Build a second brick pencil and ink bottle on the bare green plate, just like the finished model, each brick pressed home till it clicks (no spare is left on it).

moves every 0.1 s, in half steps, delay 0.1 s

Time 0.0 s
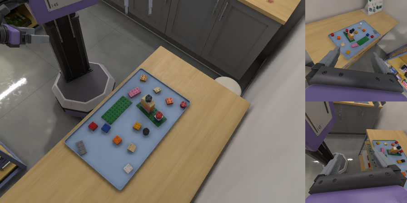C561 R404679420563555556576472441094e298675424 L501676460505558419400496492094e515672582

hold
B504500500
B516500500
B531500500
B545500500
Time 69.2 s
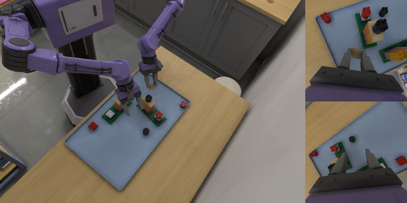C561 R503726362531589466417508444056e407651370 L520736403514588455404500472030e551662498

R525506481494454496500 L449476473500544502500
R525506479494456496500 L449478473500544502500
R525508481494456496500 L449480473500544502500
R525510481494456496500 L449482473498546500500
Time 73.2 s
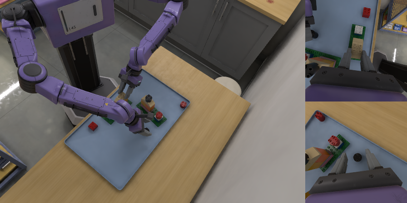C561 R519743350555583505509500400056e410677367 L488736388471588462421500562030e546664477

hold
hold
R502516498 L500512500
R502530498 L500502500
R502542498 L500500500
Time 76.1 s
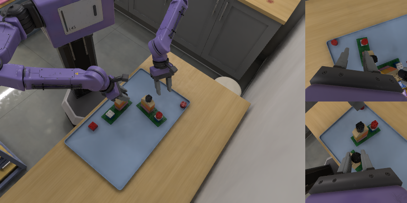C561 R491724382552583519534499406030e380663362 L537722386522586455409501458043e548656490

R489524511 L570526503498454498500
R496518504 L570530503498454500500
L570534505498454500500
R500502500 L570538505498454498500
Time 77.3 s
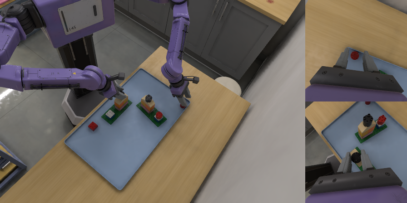C561 R488728385552583520537499407030e378664362 L567743388548585477457500410043e546666478

hold
hold
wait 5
R500504500
R500506502
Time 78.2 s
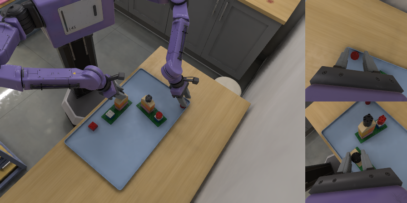C561 R488728385552583520537499407030e378664362 L567744388548585477457500410043e546666478

R500510502502500502500
R500510502
R500514500
R500518500
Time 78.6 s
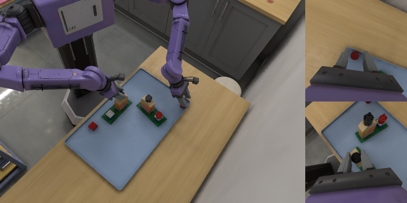C561 R488729386551584521537500407030e379664362 L567744388548585477457500410043e546666478

R500522500
R500526500500500502500 L500500500
R500524500
R500522500
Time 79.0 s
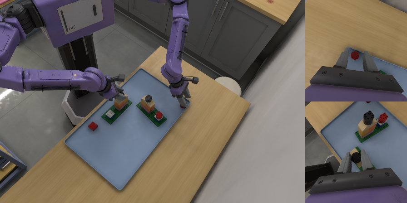C561 R488731385552583521537500407030e379665361 L566743388548585477457500410043e546666478

hold
hold
R500512500 L502516498
R500502500 L502530498
R500500500 L502542498
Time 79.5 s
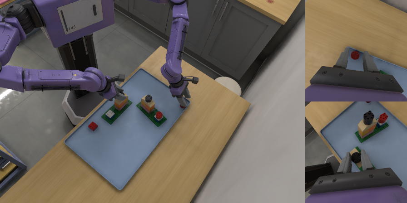C561 R488731385552583521537500407030e379665361 L566744388548585477457500410043e546666478

R500500500500500504512 L500542498
L498534500
R498494502 L498526502
R498476502 L500516502
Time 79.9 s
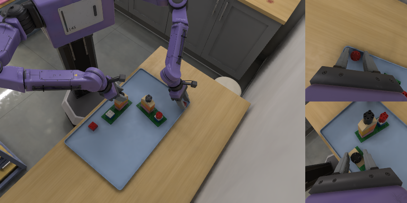C561 R488731385550584521537501407042e380665362 L567751388548585477457500410043e546669477

R496456496500500500513 L500508500500500500460
R483442473 L500502500500500500460
R465440446 L500500500500500500470
R448450419 L500498500
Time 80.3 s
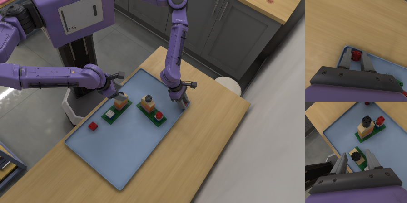C561 R486724383550584521537501407055e378663362 L567753388548585477457500410030e546670476

R437462405 L498492500
R433476399 L496472500
R431484396 L494448498
R431490396 L482418495500502500500
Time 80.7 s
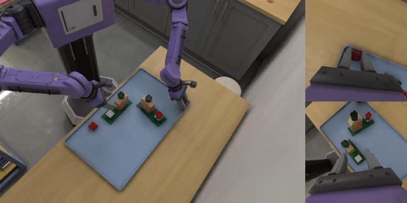C561 R474717365550584521537501407055e363662364 L566749388548585477457500410030e546668477

R431494396 L464400492
R431496394 L441392487500504500500
R429498394498500500500 L421398482500504502500
R431502394 L403412477500506500500
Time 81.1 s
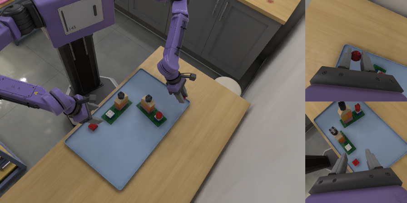C561 R464716349550584521537501407055e357664366 L560734386548585476455500410030e546661478

R431506396 L393426475502508500500
R435512403 L385440472502508500500
R440516411 L379450470500508500500
R455522432 L375462472500508500500
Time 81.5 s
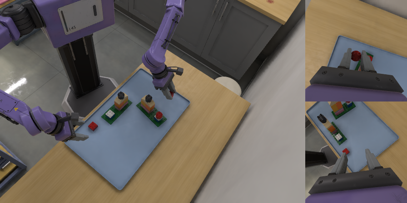C561 R451717332550584520537500407055e354665367 L541721382547585475452500413030e542653474

R470522452 L371470472500510500500
R483518475 L371480472500510502500
L371488470500510502500
R498502498500500500500 L369498469500510502500
